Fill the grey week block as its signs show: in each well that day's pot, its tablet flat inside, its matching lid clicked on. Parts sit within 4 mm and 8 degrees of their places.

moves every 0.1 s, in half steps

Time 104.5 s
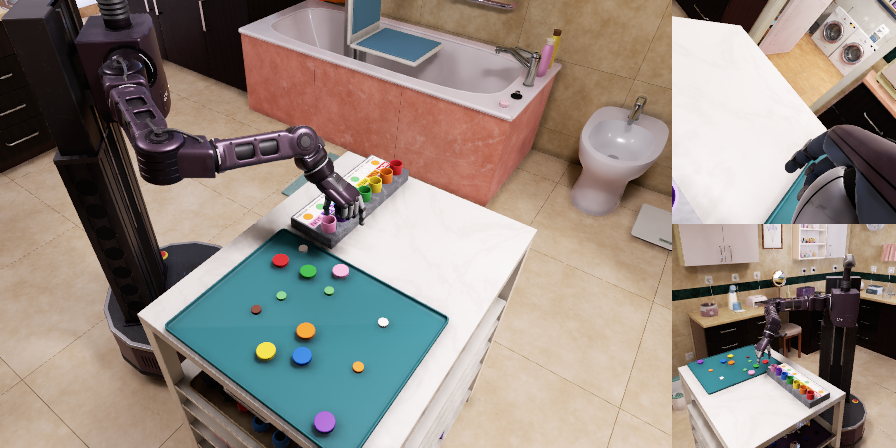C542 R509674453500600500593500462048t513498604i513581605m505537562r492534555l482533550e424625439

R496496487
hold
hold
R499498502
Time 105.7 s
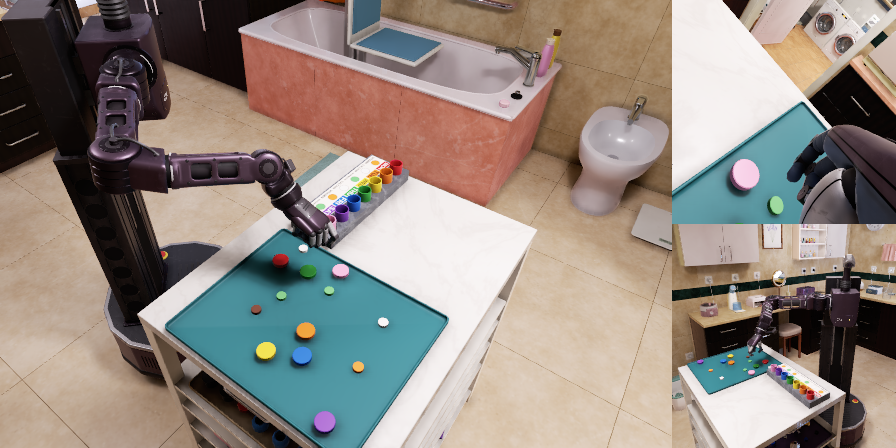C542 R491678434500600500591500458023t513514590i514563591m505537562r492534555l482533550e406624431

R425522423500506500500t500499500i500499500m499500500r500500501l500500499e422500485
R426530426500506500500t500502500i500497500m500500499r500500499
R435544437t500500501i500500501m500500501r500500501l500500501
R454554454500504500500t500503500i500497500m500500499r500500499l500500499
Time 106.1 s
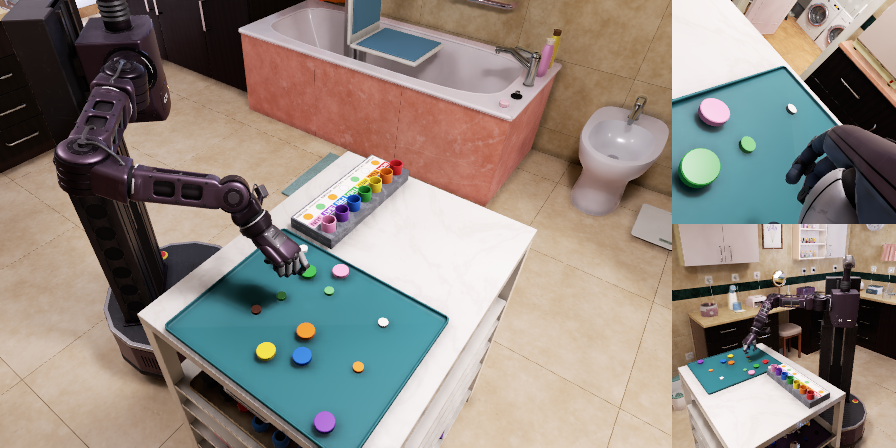C542 R478684420500600500590500456021t513515591i514561591m505537562r492534555l482533550e392624429

R473556475t501500500i500499500m500500501r500500501l500500501
R489546490t501501500i500501500
R498528499498502499500
R501514503t500501500
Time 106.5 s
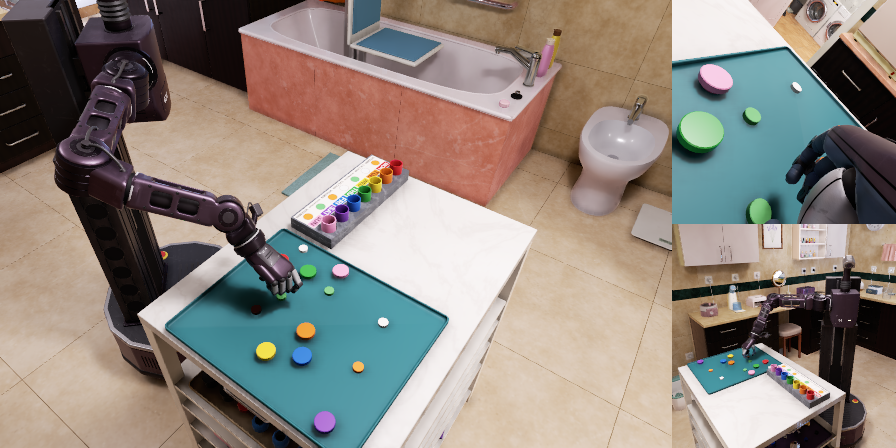C542 R476692417500600500589500454019t514517591i514562591m505537563r492534556l482533550e392624429

hold
hold
R499498502
R499502502
R499518502
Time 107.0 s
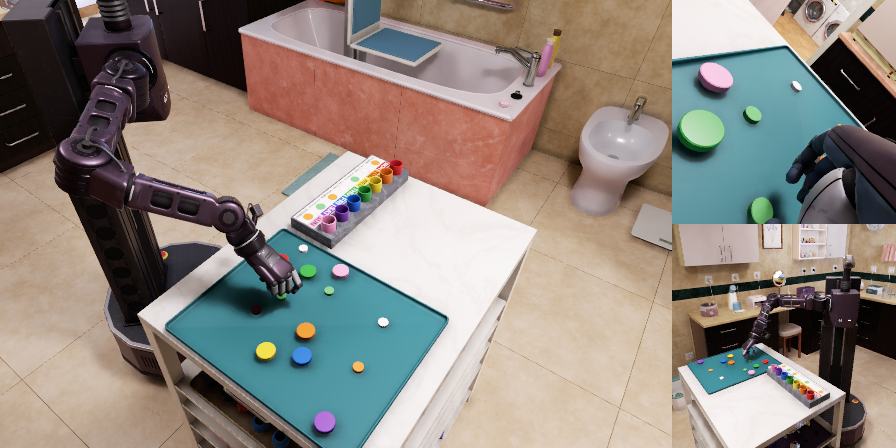C542 R476693417500600500589500454019t514517590i514562591m505537563r492534556l482533550e392624429

R501534503
R501538503
R501530503
R499516502
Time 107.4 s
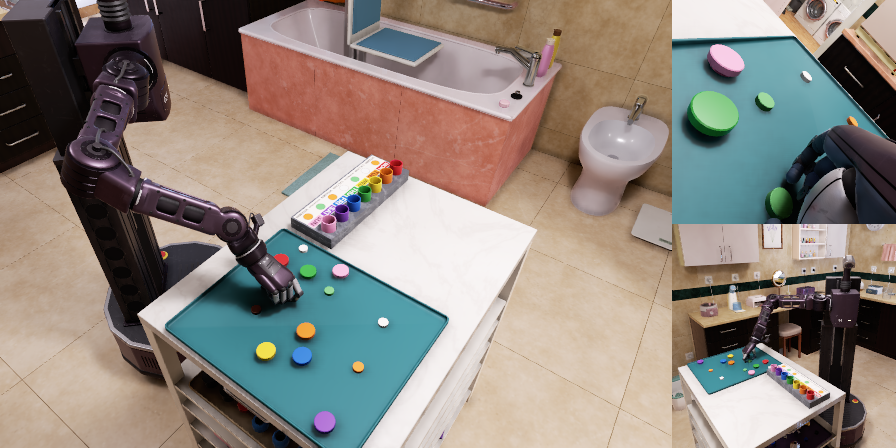C542 R476700417500600500589500454019t514517590i514562591m505537563r492534556l482533550e395625429

hold
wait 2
Rt500505500i500495500
hold
Ri501495500
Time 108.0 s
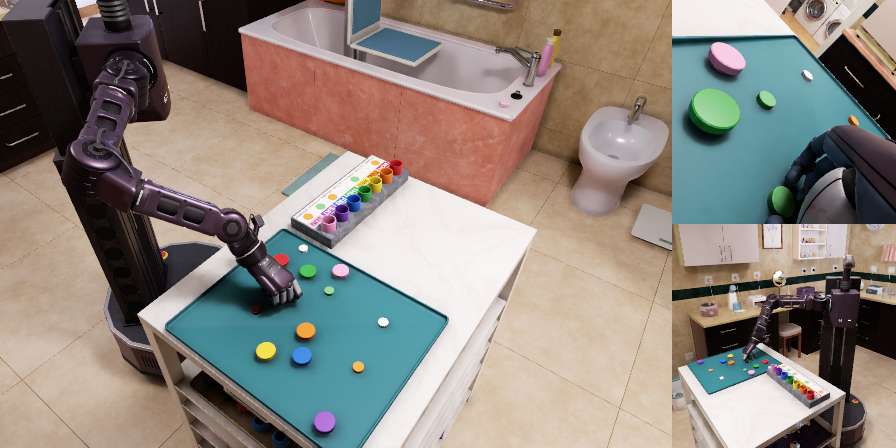C542 R476700417500600500589500454014t514520591i514558591m505537563r492534556l482533550e395625429

Ri501495500
Rt500501500i500495500
Rt500502500i500495500
Rt501503500i501495500
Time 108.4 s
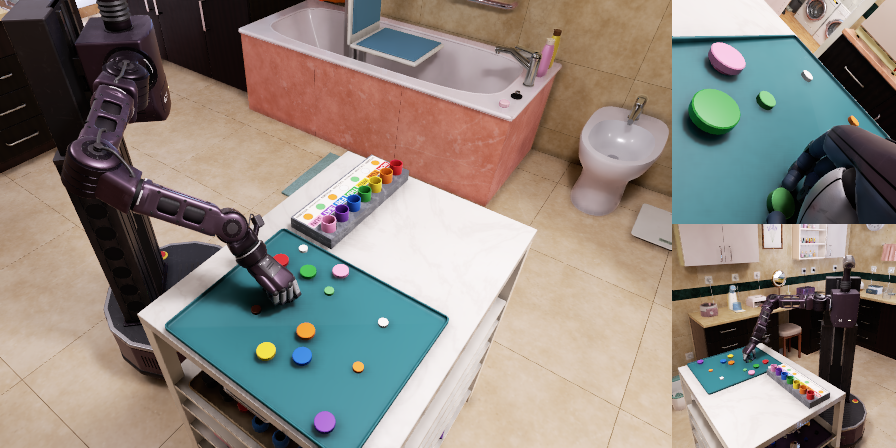C542 R476700417500600500589500454010t514522591i515553592m505537563r492534556l482533550e395625429

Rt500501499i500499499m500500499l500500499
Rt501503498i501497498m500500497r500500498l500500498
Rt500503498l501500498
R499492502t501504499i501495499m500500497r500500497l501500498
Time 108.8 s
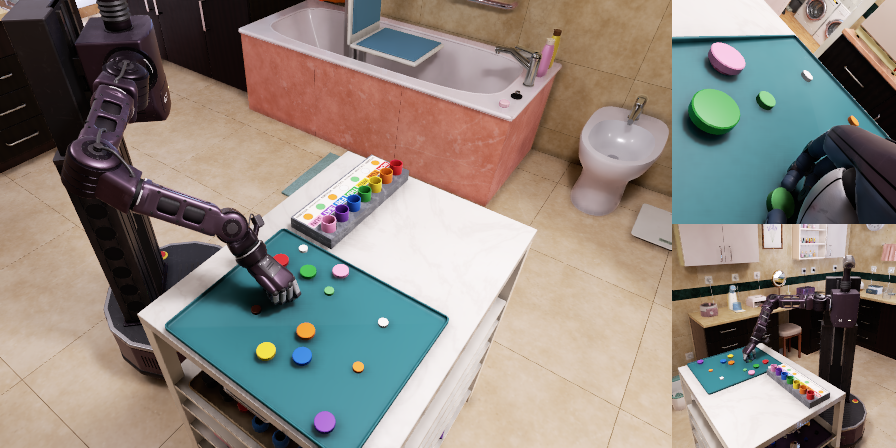C542 R476700417500600500589500454008t514524590i515553591m505537560r492534554l482533549e395625429

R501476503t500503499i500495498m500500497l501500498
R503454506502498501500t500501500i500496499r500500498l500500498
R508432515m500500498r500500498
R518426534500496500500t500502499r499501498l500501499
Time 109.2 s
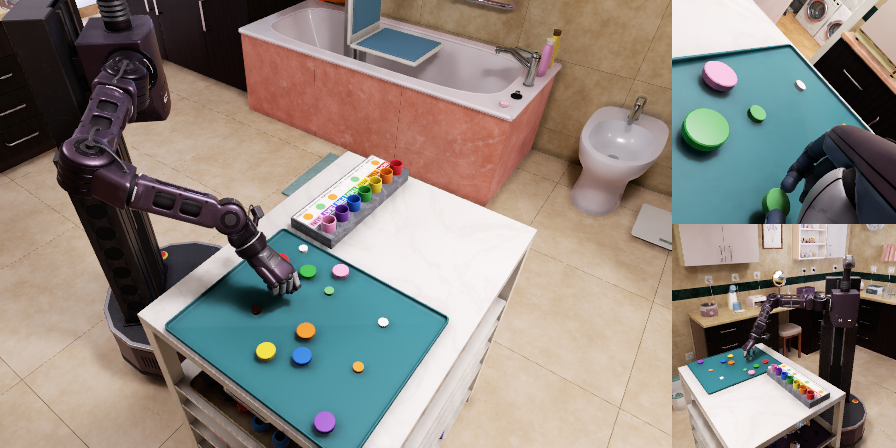C542 R477692418500600501589500455008t515523591i515552592m505537557r492534552l482533547e392624429

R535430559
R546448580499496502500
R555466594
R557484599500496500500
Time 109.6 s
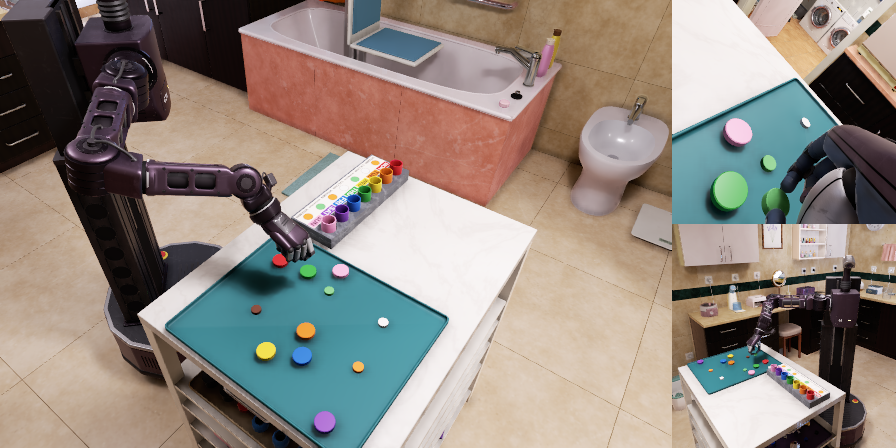C542 R484681432499600500590501457008t515524591i515552592m505537557r491534551l482534546e398624430

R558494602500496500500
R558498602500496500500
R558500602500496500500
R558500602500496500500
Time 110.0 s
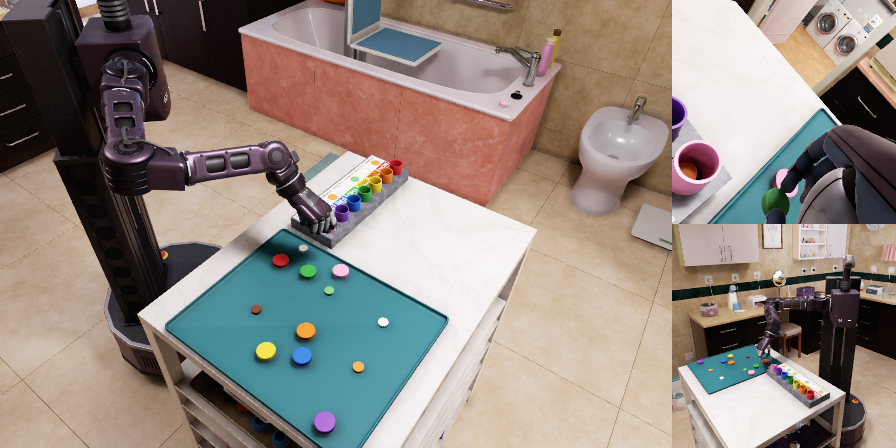C542 R496681451499600500591500459008t515524591i515552592m505537557r491534551l482534546e413627433

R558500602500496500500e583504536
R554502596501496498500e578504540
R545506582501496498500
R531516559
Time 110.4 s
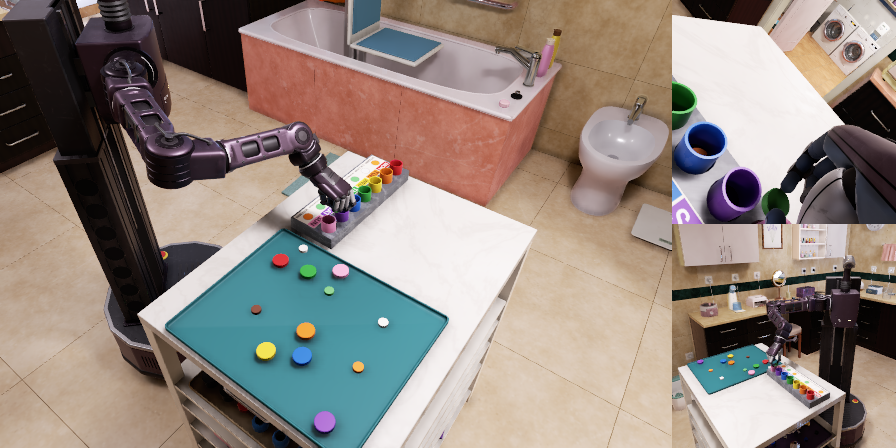C542 R506682470500600500592501461008t515524591i515552592m505537557r491534551l482534546e428628441

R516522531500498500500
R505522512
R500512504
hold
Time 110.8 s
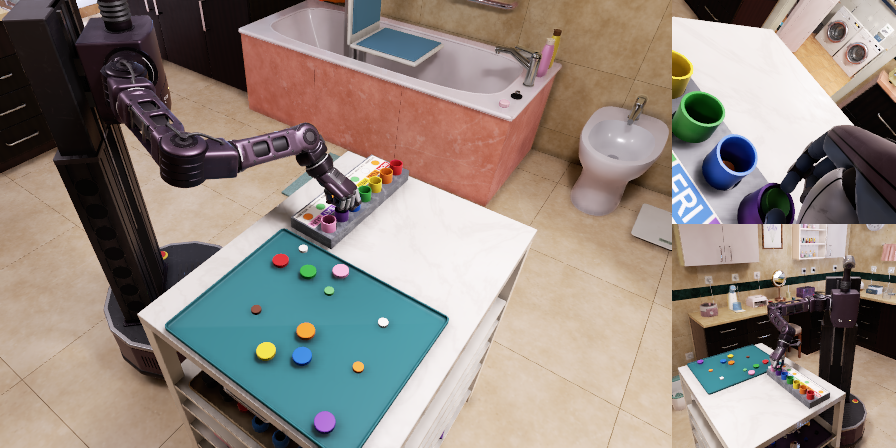C542 R508685474499600500593501462008t515524591i515552592m505537557r491534551l482534546e431630444

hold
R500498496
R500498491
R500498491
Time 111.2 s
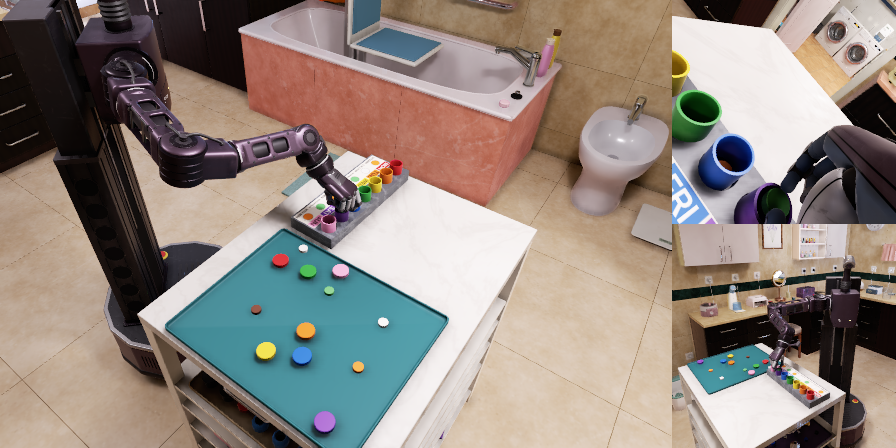C542 R509685473499600500593501462008t515524591i515552592m505537557r491534551l482534546e431630444

hold
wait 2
Rt499501499i500498499
R499496502t499500500i500499500
Rt500498500i500502500
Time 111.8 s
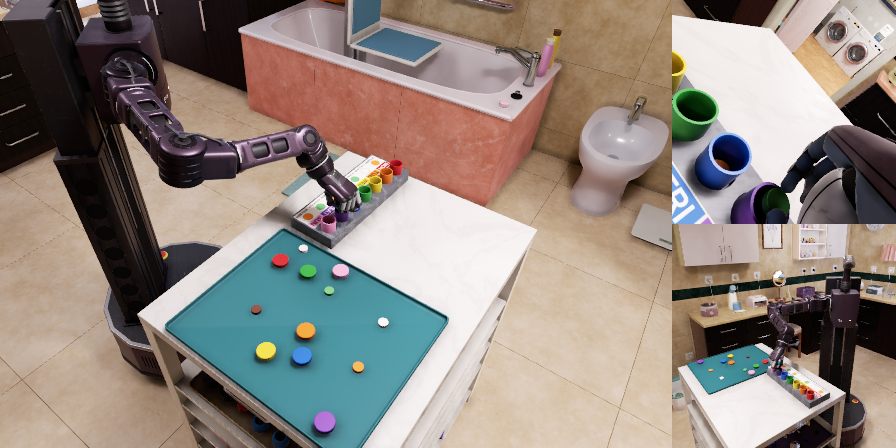C542 R509685472499600500593501462008t514524591i515552592m505537557r491534551l482534546e431630443

R499494502t500495500i499505500
R499478502t500492500i499510500m500500501r500500501l500500501
R501460498t499495500m500500503r500500502
R513444480m500500504l500500502
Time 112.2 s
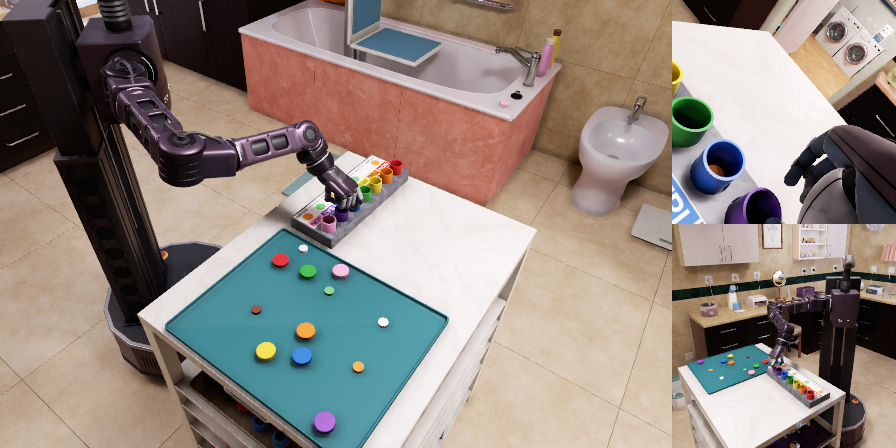C542 R509682472499600500593501462019t514517591i514561592m505537558r491534551l482534547e431629443

R526442462m500500504r500500502
R533460449
R533482454m500500502r500500502l500500501
R520496470l500500501
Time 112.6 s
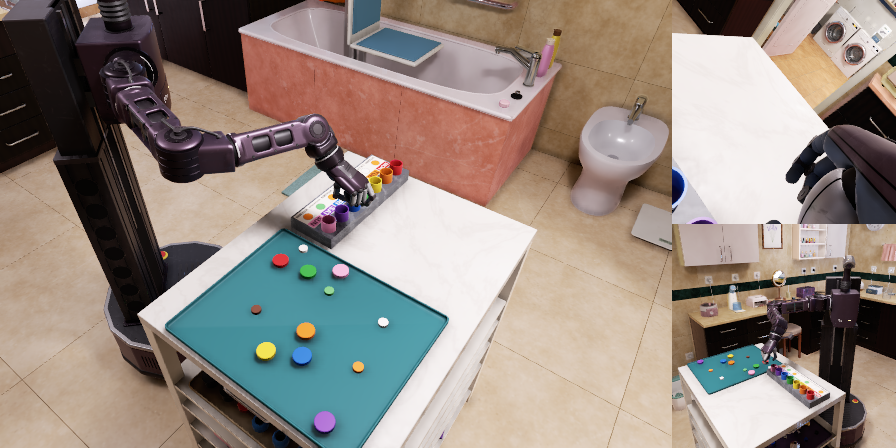C542 R515674464499600500593501462020t513516591i514562592m505536562r491534554l482534548e431627444

R508498488i500499499
Rr500500501
hold
hold
R496504516t500491502i499512504
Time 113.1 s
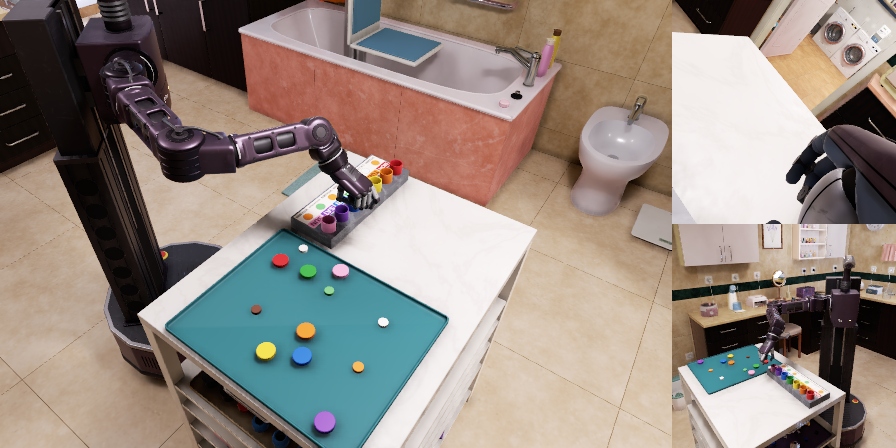C542 R516674462499600500593501462020t513516591i514561591m505536562r491534555l482534549e432627444

R493510530t500487509i499519513
R494514537t500484512i500514512
R495514536i500505506
R496518529i500502501
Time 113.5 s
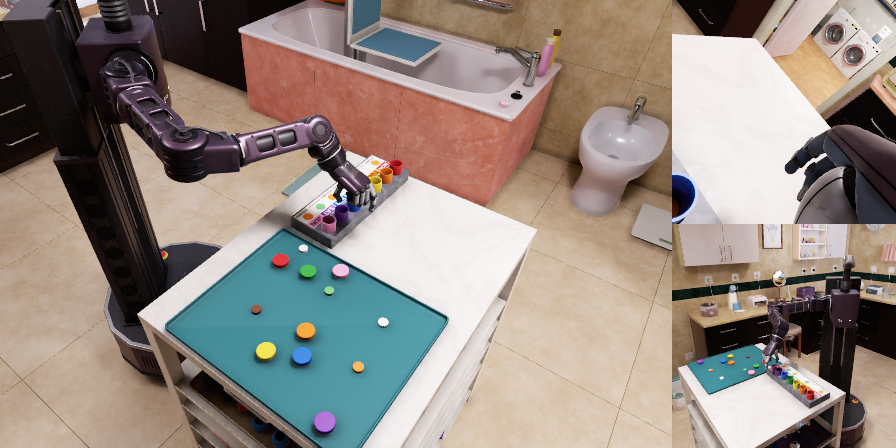C542 R515676468500600500593501462045t513500603i513579604m505536562r491534555l482534549e433628445

R496524525t500498501
R502528514
R503532506
R504532500
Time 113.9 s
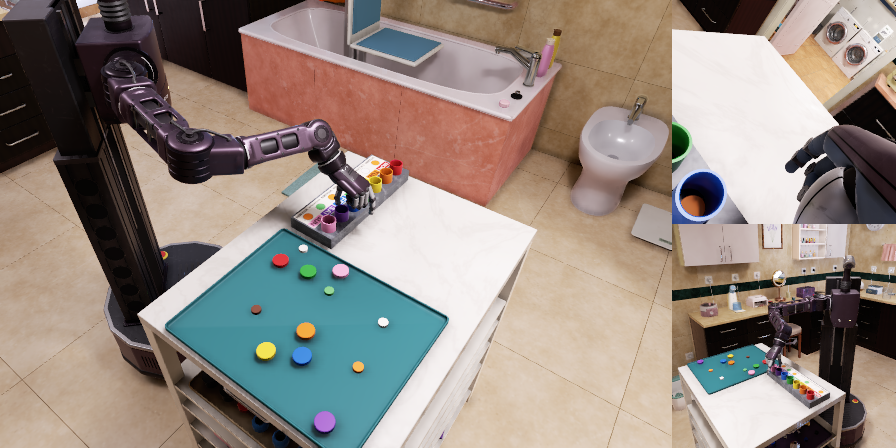C542 R516682471499600500593501462048t513498604i513581604m505536562r491534555l482534549e435630446

R505532498
R505526498
R507520499
R507512499
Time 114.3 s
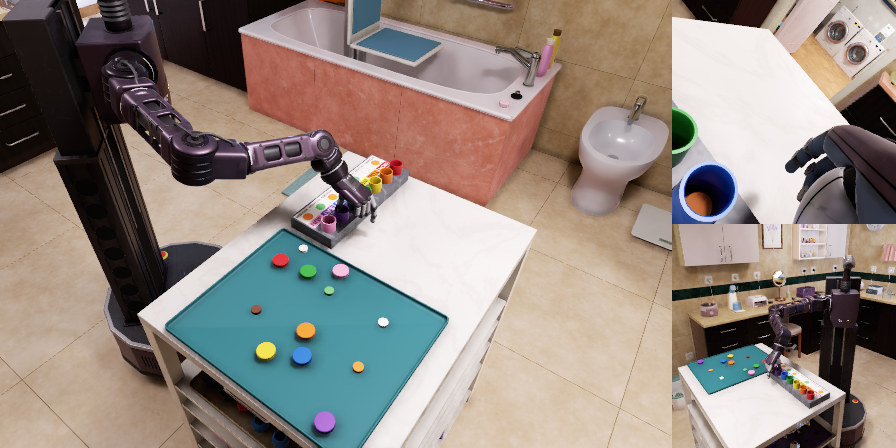C542 R517687470499600500593501462048t513497603i513581604m505536562r491534555l482534549e436632447

R504510500
R502514501
R500512500t500502501
R498496499t500503501
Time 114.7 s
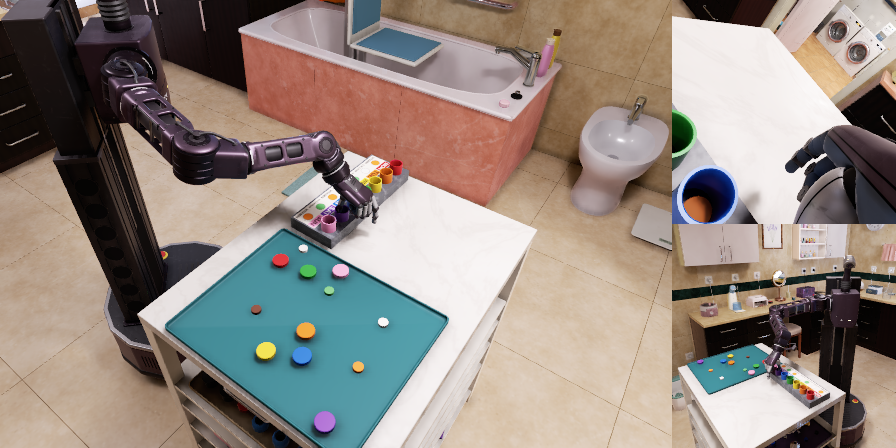C542 R518688470499600501593501462051t512495603i513581604m505536562r491534555l482534549e436632448

R499472497
R497436492t501505501
R494414486t501501500
R489432469
